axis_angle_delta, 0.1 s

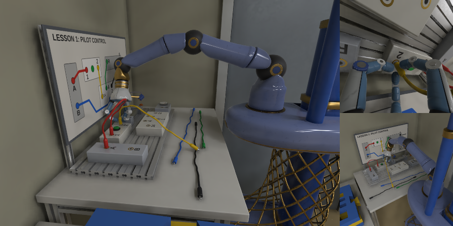R 690 103 74, -1 37 -93, 8 93 36, 17, tips 0 -14 129, 17 6 132, -16 7 131. Base. Camera 375 848 378, 12 -94 -32, -99 -12 -1

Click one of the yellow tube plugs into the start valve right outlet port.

position: 0.0 0.0 0.0; gripper: 1.7; thumb: 0.0 0.1 0.0; index: 0.0 0.1 0.0; middle: 0.0 0.0 0.0
base: 0.0 0.0 0.0
